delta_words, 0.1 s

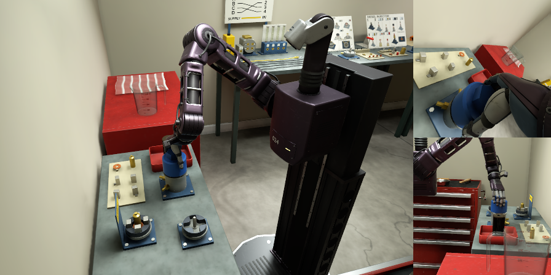R -107 575 788, 1 100 0, -55 1 84, 80, tips 14 -7 103, 19 86 104, 3 85 105, -11 79 102, -23 71 93. Base. Camera 703, 0 53 85, 100 0 0

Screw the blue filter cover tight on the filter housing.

R left 1 ccw 10 open 1t501488495i499514495m500513496r500515497l500518492
